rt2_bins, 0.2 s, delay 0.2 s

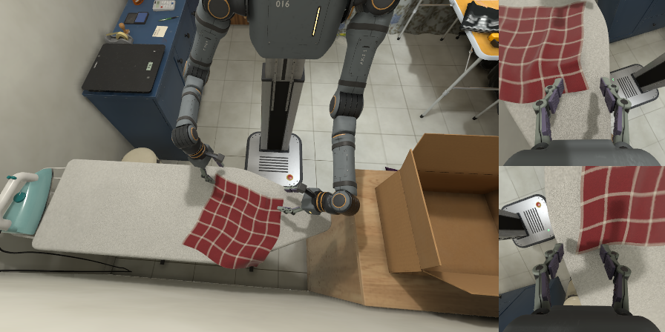R 431 -257 927, 10 29 -95, 95 -33 0, 66. L 525 16 929, -23 -69 -69, -95 31 0, 66. Camera 794 -70 1763, -43 -6 -90, -7 100 -3

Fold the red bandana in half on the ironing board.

0 132 130 118 128 130 129 171 130 125 118 129 128 128 173
